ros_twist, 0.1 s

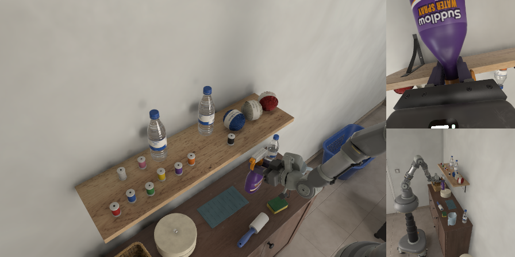R 564 95 1275, 95 11 -30, -11 99 0, 32. Camera 169 714 2111, 58 -45 -68, -62 -79 0

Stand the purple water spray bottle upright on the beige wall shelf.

twist: {linear: {x: -0.019, y: 0.133, z: 0.204}, angular: {x: -0.02, y: -0.04, z: 0.07}}
gripper: {position: 0.000}
